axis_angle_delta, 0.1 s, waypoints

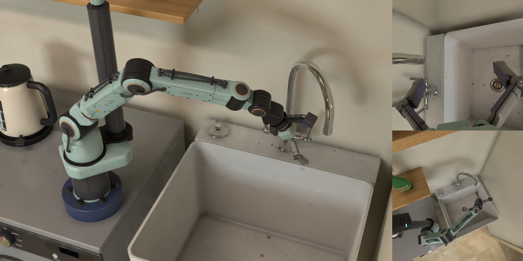R 303 484 1125, 8 63 -77, 81 -49 -31, 92. Camera 1206 -166 2092, -71 29 -64, 39 92 -3

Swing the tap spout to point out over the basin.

position: -3.8 3.8 0.0; rotation: 0.27 -0.52 0.81 21.1
